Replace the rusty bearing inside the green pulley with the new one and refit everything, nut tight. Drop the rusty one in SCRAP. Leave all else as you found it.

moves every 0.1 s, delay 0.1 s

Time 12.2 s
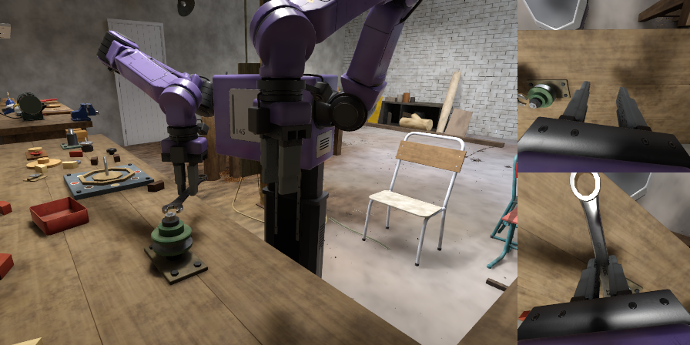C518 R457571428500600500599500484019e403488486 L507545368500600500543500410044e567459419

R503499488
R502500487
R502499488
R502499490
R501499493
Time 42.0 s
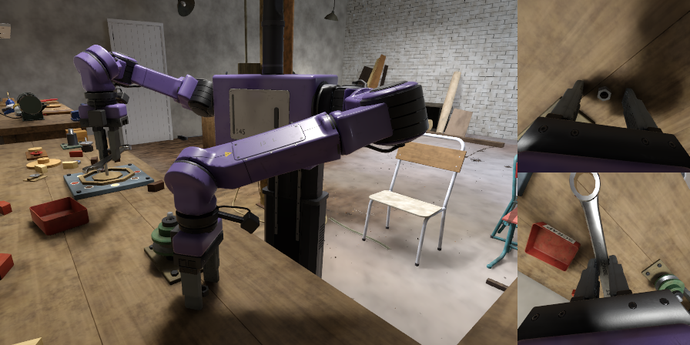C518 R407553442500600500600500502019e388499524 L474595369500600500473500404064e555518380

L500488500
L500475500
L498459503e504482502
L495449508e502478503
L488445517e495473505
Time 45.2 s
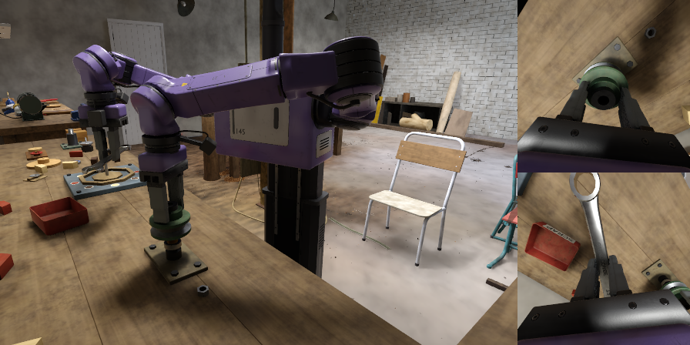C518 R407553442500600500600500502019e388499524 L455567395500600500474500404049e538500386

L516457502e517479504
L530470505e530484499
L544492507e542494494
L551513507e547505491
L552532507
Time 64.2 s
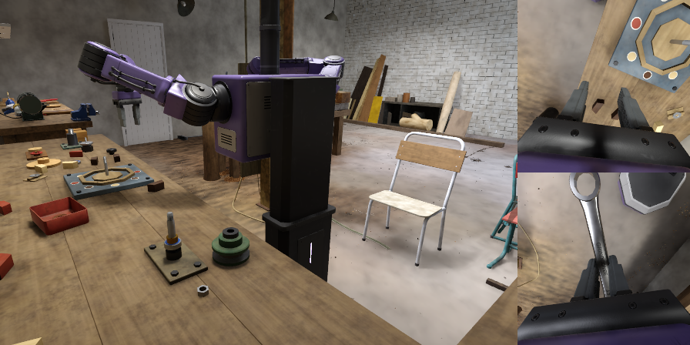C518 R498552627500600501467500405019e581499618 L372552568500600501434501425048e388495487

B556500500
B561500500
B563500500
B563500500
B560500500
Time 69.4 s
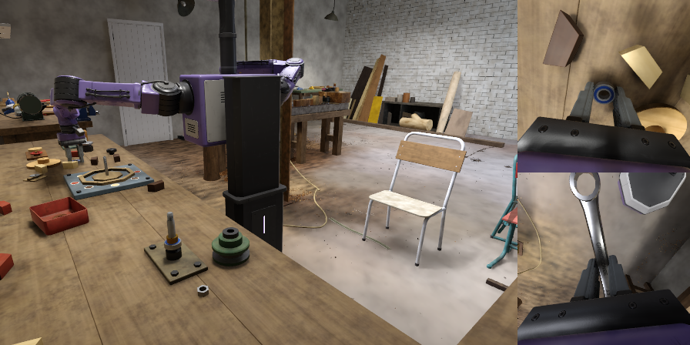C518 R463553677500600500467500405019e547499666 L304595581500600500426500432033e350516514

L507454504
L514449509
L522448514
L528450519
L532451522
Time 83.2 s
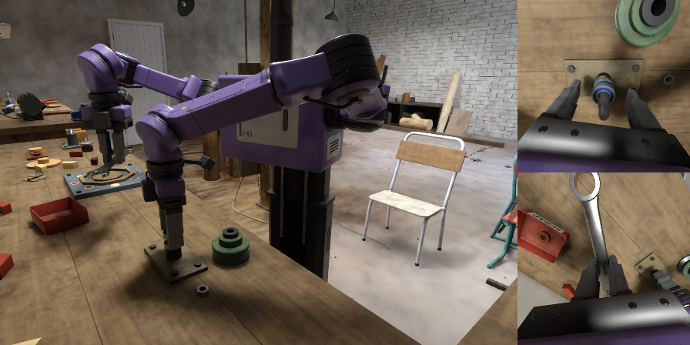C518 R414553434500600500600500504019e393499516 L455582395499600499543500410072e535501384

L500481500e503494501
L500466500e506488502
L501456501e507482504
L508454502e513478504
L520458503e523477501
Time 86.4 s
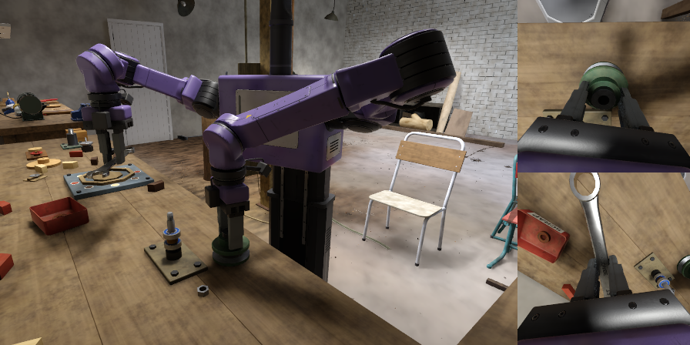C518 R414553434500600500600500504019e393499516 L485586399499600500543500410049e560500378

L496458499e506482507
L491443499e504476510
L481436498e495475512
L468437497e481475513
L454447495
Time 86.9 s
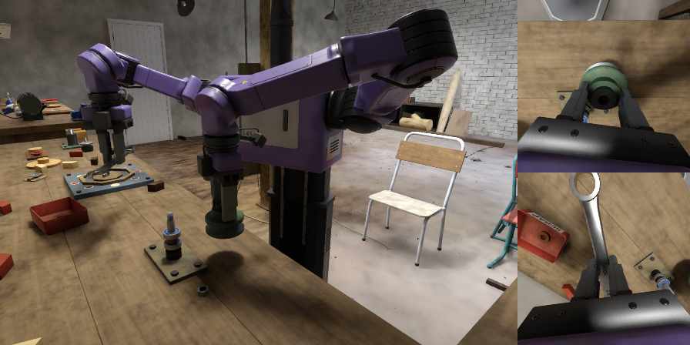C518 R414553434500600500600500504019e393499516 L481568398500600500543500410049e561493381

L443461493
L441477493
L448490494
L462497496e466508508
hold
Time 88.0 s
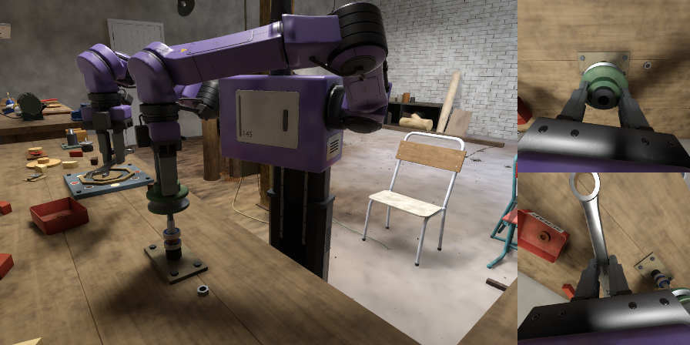C518 R413553434500600500600500504019e393499516 L455556395499600500543500410049e538490388

L501525500
L501528500
L500528500e496515494
L500528500
L501528501
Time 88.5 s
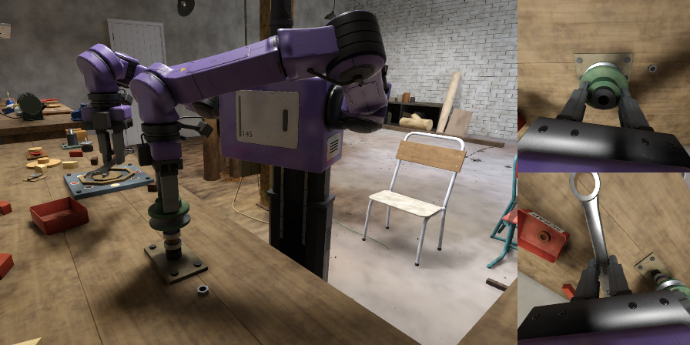C518 R413553434500600500600500504019e393499516 L455565395500600500543500410049e537494386

L501527501
L501524500
L500519500
L500511501
hold
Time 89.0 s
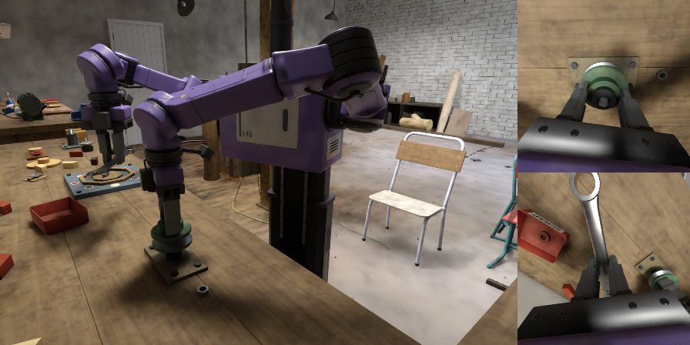C518 R413553434500600500600500504019e393499516 L455577395500600500543500410049e536499385

hold
hold
L501501500501500500521
hold
hold
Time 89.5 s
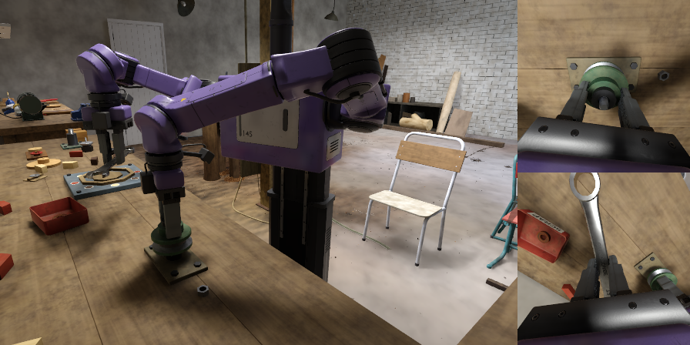C518 R413553434500600500600500504019e393499516 L455578395499600500543500410057e535499385

hold
L500498500
L500487500
L500473500e504489503
L503459497500499500500e508483504
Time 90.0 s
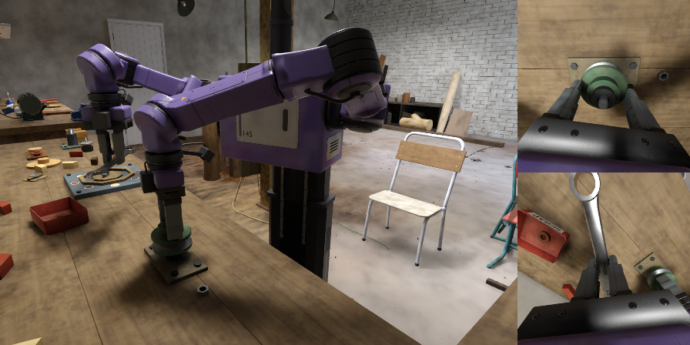C518 R413553434500600500600500504019e393499516 L455576395499600500543501410070e536499385

L507455492500497500500e513481503
L518468477500493500500e522486497
L529487463500489500500e530495491
L536509453500486499500e534505487
L537524451500485499500e532512486
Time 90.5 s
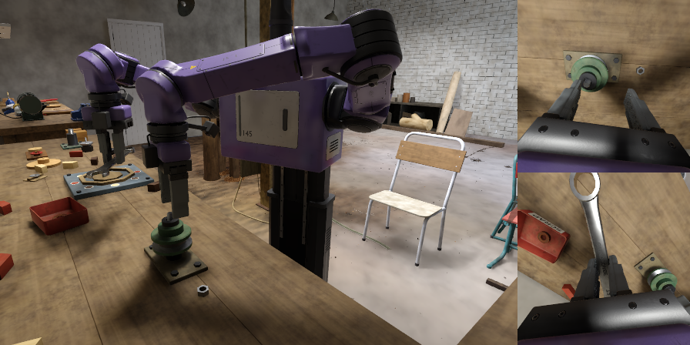C518 R413553434500600500600500504019e393499516 L461563387499600500551501414070e543493384

L534537455500485499500e527517487
L529545462500485500500e521520488
L521545474500487500500e513520490
L513540484500490500500
L506527492
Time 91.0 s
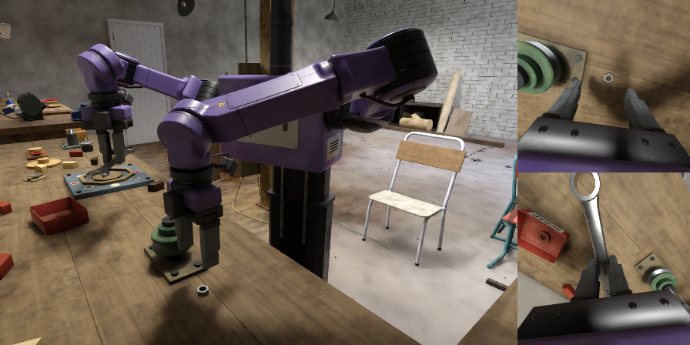C518 R414553434500600500600500504019e393499516 L473577371499600500566501425070e554500379

L502514497499497500500
hold
hold
hold
hold
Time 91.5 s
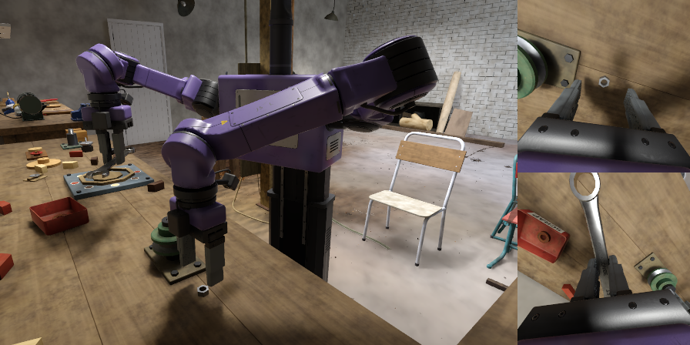C518 R413553434500600500600500504019e393499515 L474585369500600500570500429070e553502378

L501512500500500500474
L501524500500499500500
L501531500
L500529500e495516497
L500519499
L500510500
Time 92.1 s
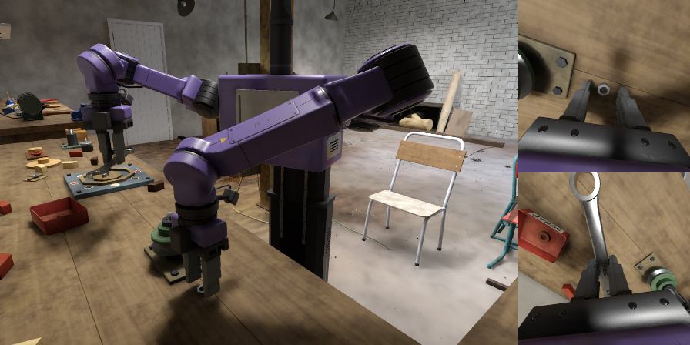C518 R413553434500600500600500504019e393499516 L474593369500600500571500429044e552506377

hold
hold
hold
hold
hold
L500500500500500500460
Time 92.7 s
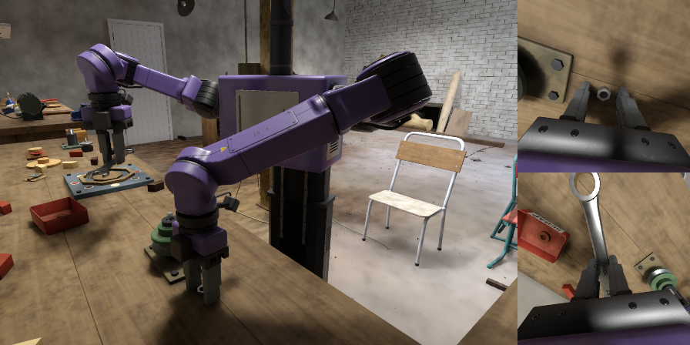C518 R413553434500600500600500504019e393499516 L474595369500600500571500430044e552508377

L500500500500500500460
L500500500500500500471
hold
L500493500500498500500
L500481501500493500500
L498467504500481500500
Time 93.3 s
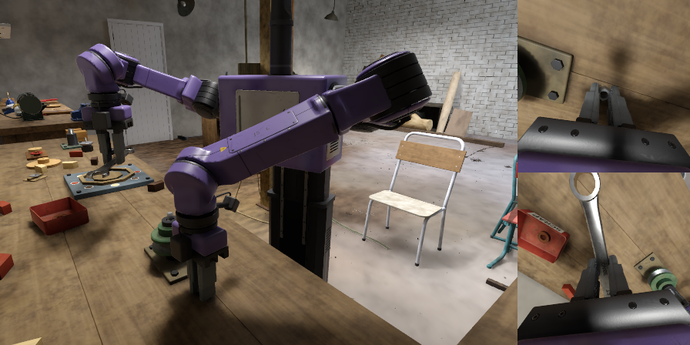C518 R413553434500600500600500504019e393499516 L474595369500600500571500430018e551508377

L494456509500465500500e499469510
L488451516500450500500e493463515
L483451524501441500500e486459520
L477455531501437500500e478457526
L473460537501435500500e473458531
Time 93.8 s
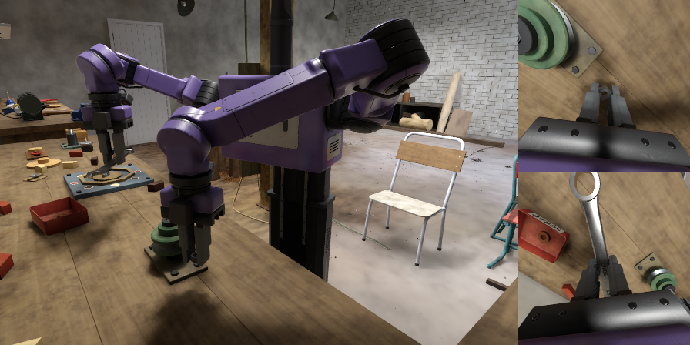C518 R414553434500600500600500504019e393499515 L471578373500600499597500474018e550495381

L471467540500436500500e469462535
L470474542500438500500e468467537
L473483538500447500500e469473537
L477492531500459501500e472479535
L484498521500473501500e479485527
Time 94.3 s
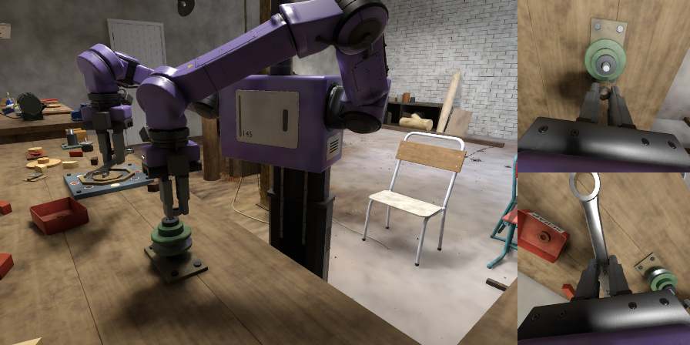C518 R413553434500600500600500504019e393499515 L459565389500600500580500559018e537479396

L492500511e488492516
hold
L500500501
hold
hold
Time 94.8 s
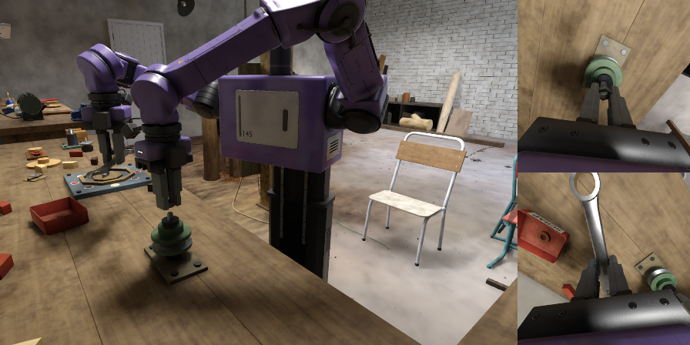C518 R413553434500600500600500504019e393499516 L455564395499600499564501577018e532475403

hold
hold
L500506500
L500511500e494501503
L500516500e491502505
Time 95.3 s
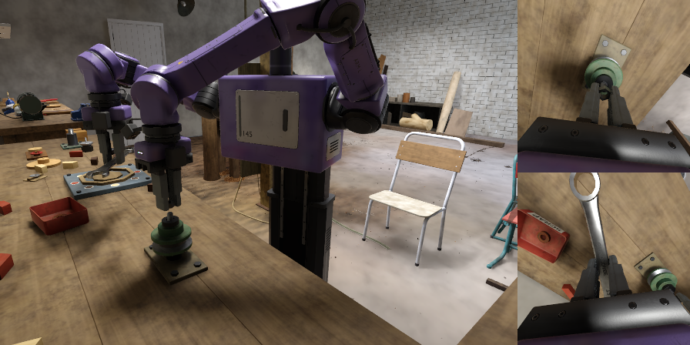C518 R414553434500600500600500504019e393499516 L455565395499600499564501577018e532475403

L500516500e491501505
L500511500e494501503
Le496501501
hold
L499501500
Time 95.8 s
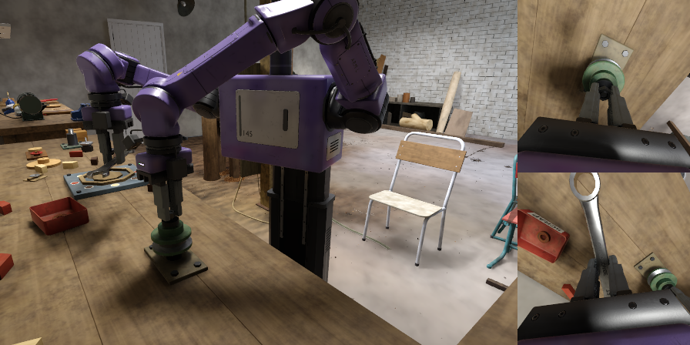C518 R414553434500600500600500504019e393499515 L455570395499600500564501577018e529476404

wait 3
L499501500500502500500
L499501500500513500500
L499501500500528500500
L499501500500548500500e508513481
L499501500500563500500
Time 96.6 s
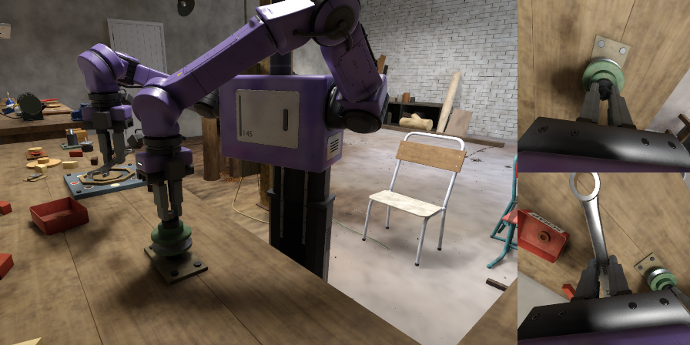C518 R414553434500600500600500504019e393499516 L455570395500600500577500563018e530477403

L499501500500572500500e511523473
L499501500500576500500
L499501500500577500500e510527474
L499501500500577500500
L499501500500577500500e508529478
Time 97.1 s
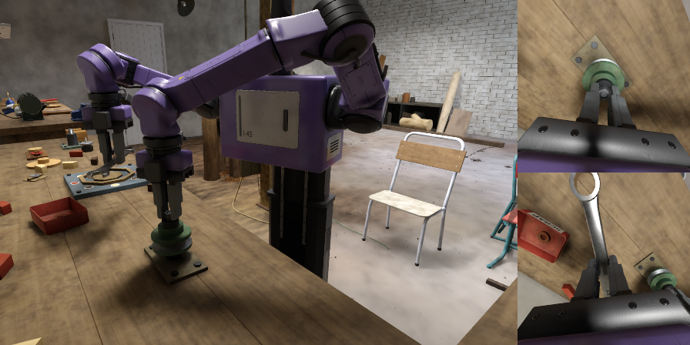C518 R414553434500600500600500504019e393499516 L455570395500600500594500465018e534485393

L500501500500577500500
L500501500500577500500e507529482
L500501500500578500500
L500501500500578500500e505530485
L500501500500577500500
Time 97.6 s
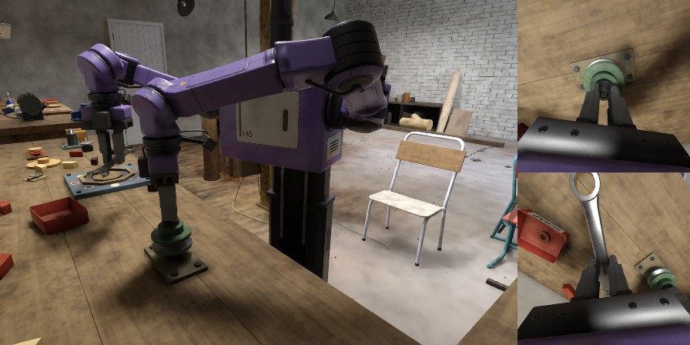C518 R413553434500600500600500504019e393499516 L455570395500600500510500401018e536496385

L500501500500577500500e503530489
L500501500499577501500
L500501500500577501500e501529492
L500501499500577500500e501529493
L500501499499577500500
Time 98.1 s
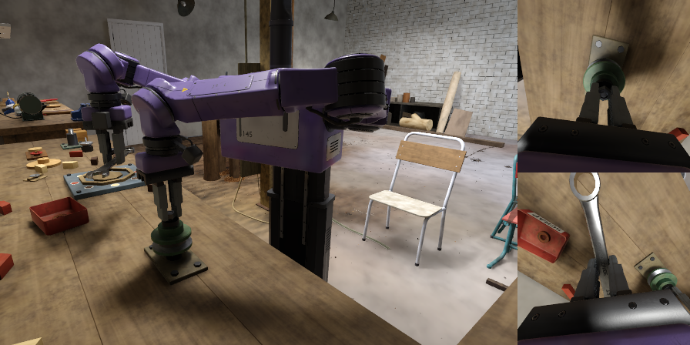C518 R413553434500600500600500504019e393499516 L455570395500600500415500447018e538507381

L500501499499577501500e501530495
L499501499500577501500
L499501499500577500500e499530498
L499501499500577500500
L499501499500577501500e499528500
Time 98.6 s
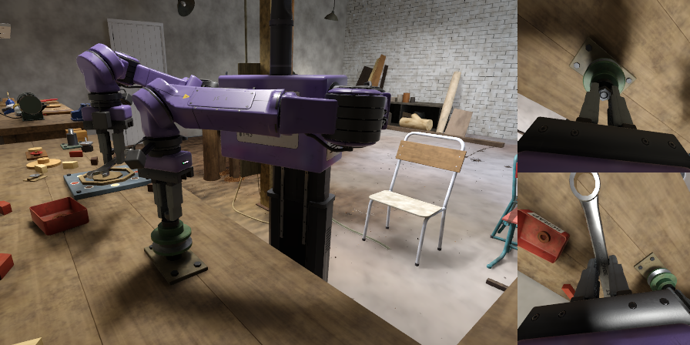C518 R414553434500600500600500504019e393499516 L455570395500600500415500552018e538519379

L499501499500577501500
L499501499500577501500e498527502
L499501500499577501500e496530504
L499501500499576501500
L499501500500566500500
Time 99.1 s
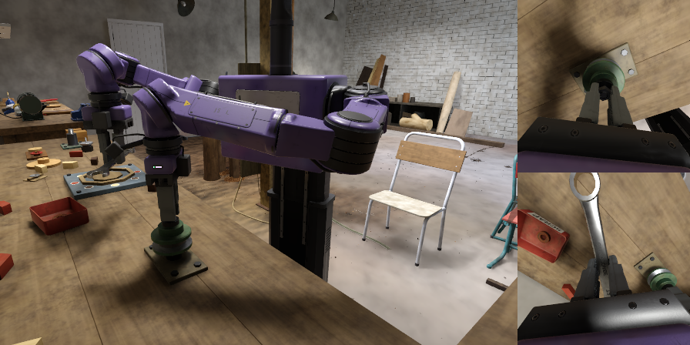C518 R414553434500600500600500504019e393499516 L455570395500600500509500600018e537530380

L499501500500553500500e496520505
L499501500500534500500
hold
hold
hold
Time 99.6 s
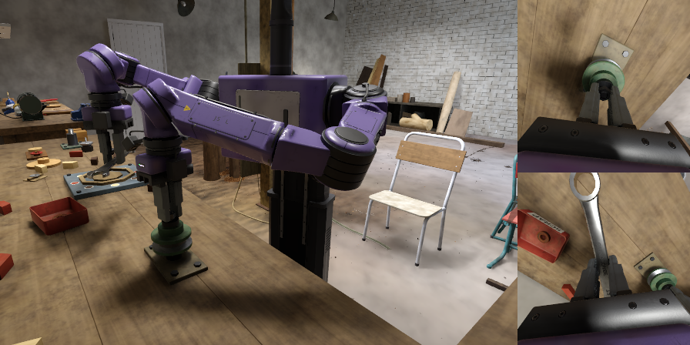C518 R414553434500600500600500504019e393499516 L455570395500600500564500577018e535537381

hold
L499501500500500501511
hold
hold
hold
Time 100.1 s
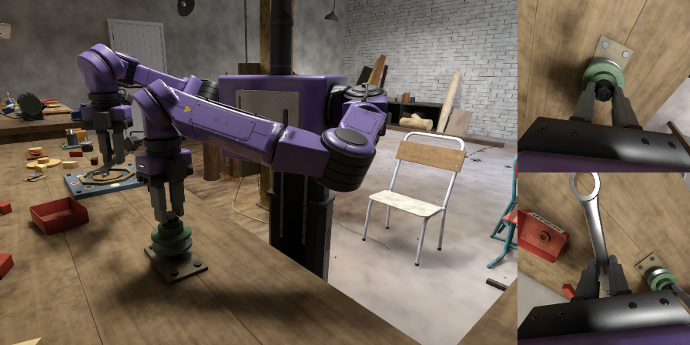C518 R413553434500600500600500504019e393499516 L455571395499600500564500577029e535537381

L501499500500497500500
L501499500500486500500
L501500500500471500500
L500500500500453500500e503484496
L500500500500438500500
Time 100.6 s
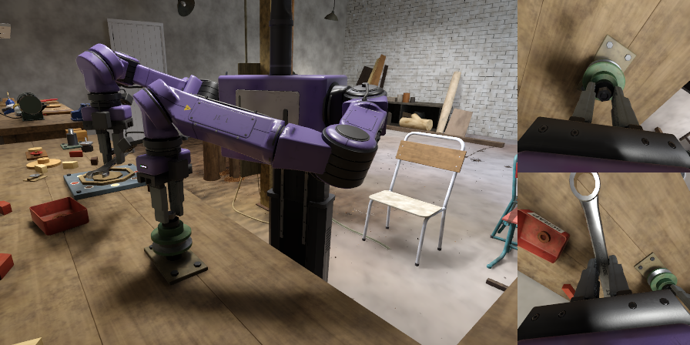C518 R413553434500600500600500504019e393499516 L455571395499600500553501585029e536536381

L500499500501429500500e503476496
L500499500501425500500
L501499500501423500500e504476497
L500500500500423500500
L500500500500423500500e501476500
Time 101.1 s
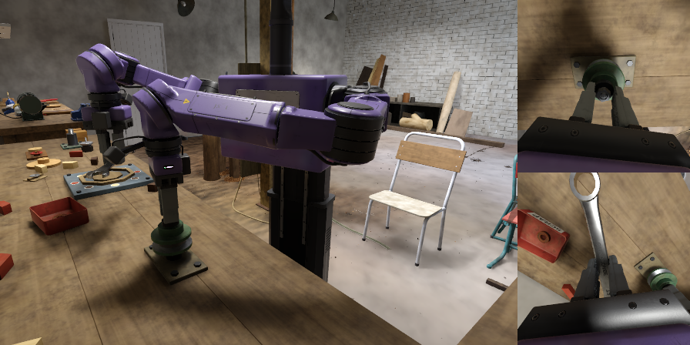C518 R414553434500600500600500504019e393499515 L455571395500600500449500586029e537526379

L500499500500423500500
L501499500500423500500e502477501
L501499500500424500500
L500500500500424500500e501476503
L500500500500424500500
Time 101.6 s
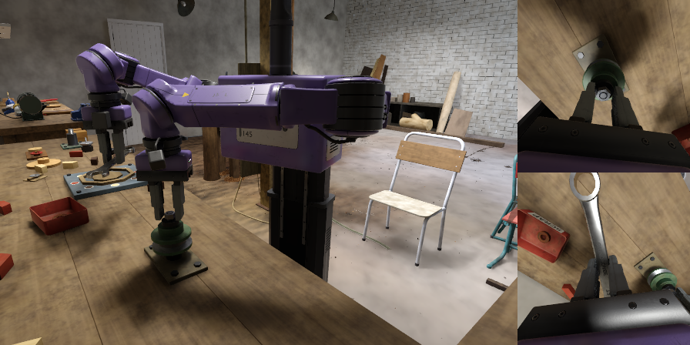C518 R414553434500600500600500504019e393499515 L455571395500600500400500492029e538515379

L500500500501423501500e499473506
L500499500500423501500e499474507
L501499500501423500500
L501499500501424500500e497475509
L501500500501423500500
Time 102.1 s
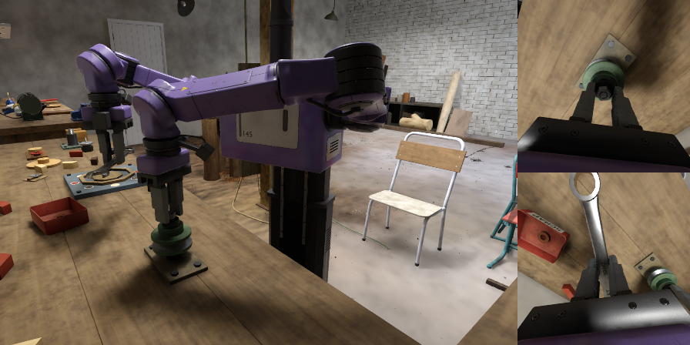C518 R413553434500600500600500504019e393499516 L455571395500600500463500407029e537504382

L500500500500423500500e496474512
L500499500500423500500
L500499500500424500500e495475515
L500499500500424500500
L500500500501424500500e493476519
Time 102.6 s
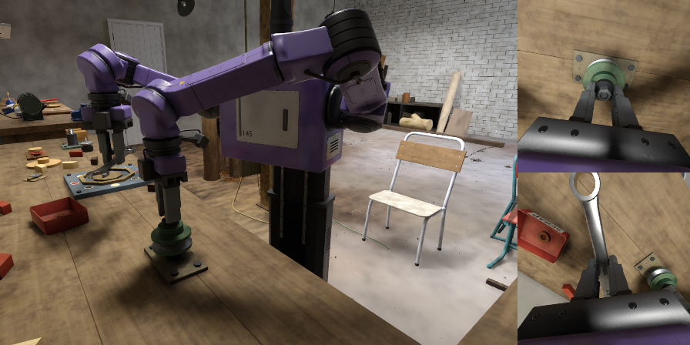C518 R413553434500600500600500504019e393499515 L455571395500600500567500426029e535492388

L500500499500423500500
L500499500500423500500e492476522
L500499500500423500500
L501499500500425501500e491479524
L501500500500435501500
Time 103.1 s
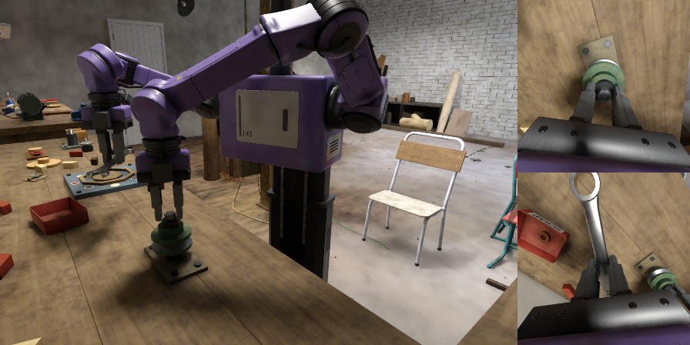C518 R413553434500600500600500504019e393499515 L455571395500600500596500528029e532482397

L501500499500448501500
L500500500500467500500
hold
L500499500
hold
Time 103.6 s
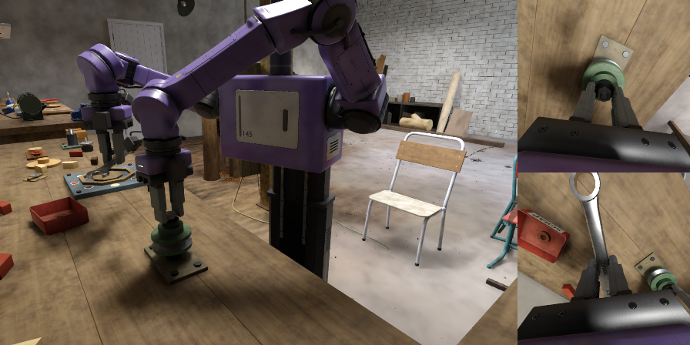C518 R413553434500600500600500504019e393499516 L455571395500600500564500577029e529476405

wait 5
L501500501
hold
hold
hold
L500500500500500500471
hold
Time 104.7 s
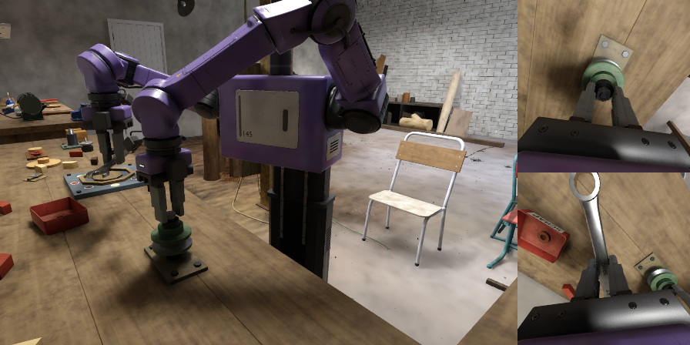C518 R413553434500600500600500504019e393499516 L455571395500600500564500577029e529476405

hold
hold
L500500500500502500500
L500500500500513500500e504504492
L500500500500528500500
L500500500500548500500
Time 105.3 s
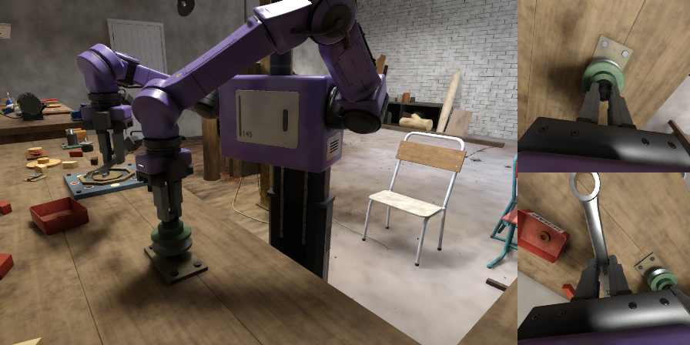C518 R414553434500600500600500504019e393499516 L455571395500600500565500576018e529476404

L500500500500562500500e511518475
L500500500500571500500
L500500500500575500500e511525473
L500500500500576500500
L500500500500577500500e509528477
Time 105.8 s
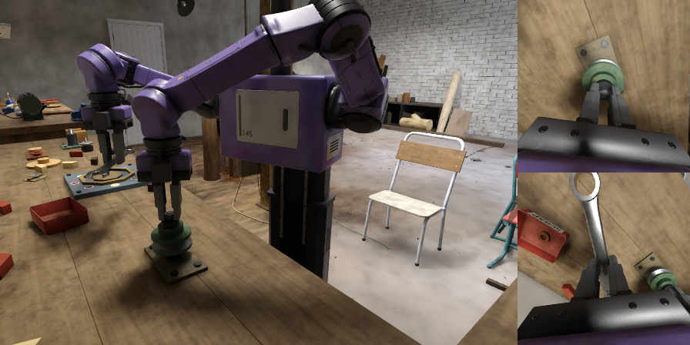C518 R414553434500600500600500504019e393499516 L455571395500600500600500509018e533483395

L500500500500577500500
L499500500500577500500e507530480
L499500500500576500500
L499500500500576500500e505530484
L499500500500576500500
